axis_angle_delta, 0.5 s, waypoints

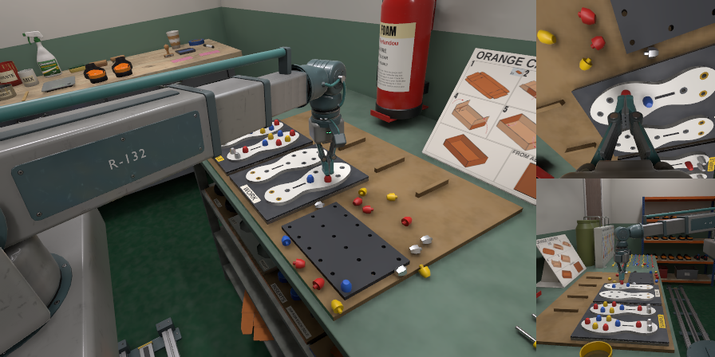R 652 247 76, 0 0 -100, -97 26 0, 0. Base. Camera 252 -359 525, 31 78 -54, 89 -44 -12

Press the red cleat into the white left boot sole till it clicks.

position: 0.0 0.0 -1.8; rotation: -0.26 0.96 0.04 0.1; gripper: 0.0
